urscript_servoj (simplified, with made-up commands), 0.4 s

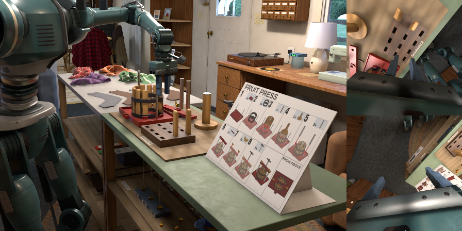R joints -23 135 52 99 -46 99 -138, 382 -250 520, 0 0 -100, 0 100 0, 110. L joints 102 60 -115 113 -90 75 19, 413 275 198, -1 1 -100, -54 -84 0, 30. Torso joints 485. Base. Camera 797 -1127 519, -23 93 -28, 97 24 1
right: servoj([-0.4078, 2.3617, 0.9019, 1.7293, -0.8049, 1.7255, -2.4079])
right: rq_move(0)
left: servoj([1.7787, 1.0431, -2.0071, 1.9679, -1.5713, 1.3026, 0.3340])
left: rq_move(186)
set_torso([0.485])
set_base([0.000, 0.000, 0.0000])

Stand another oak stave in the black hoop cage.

right: servoj([-0.4077, 2.3625, 0.9025, 1.7290, -0.8034, 1.7257, -2.4072])
left: servoj([1.6810, 0.7785, -1.9974, 1.6999, -1.5332, 1.2108, 0.0552])
